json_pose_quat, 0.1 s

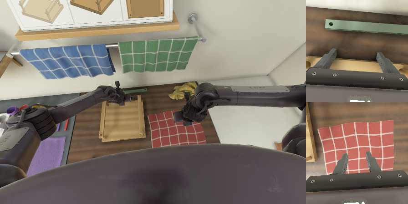R 352 -192 933, 26 1 -97, 0 -100 -1, 44. L 591 129 802, 43 0 -90, -2 -100 -1, 100. Base. Head -8 60. Camera 123 -10 1555, 49 -7 -87, -14 -99 0
{"right": {"position": [0.352, -0.192, 0.933], "rotation": [0.003, -0.991, 0.002, -0.131], "gripper": 0.044}, "left": {"position": [0.591, 0.129, 0.802], "rotation": [0.001, -0.976, 0.012, -0.219], "gripper": 0.100}, "base": [0.000, 0.000, 0.000], "head": [-0.138, 1.049]}

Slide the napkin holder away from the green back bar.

{"left": {"position": [0.577, 0.130, 0.800], "rotation": [-0.002, -0.976, 0.004, -0.218]}}
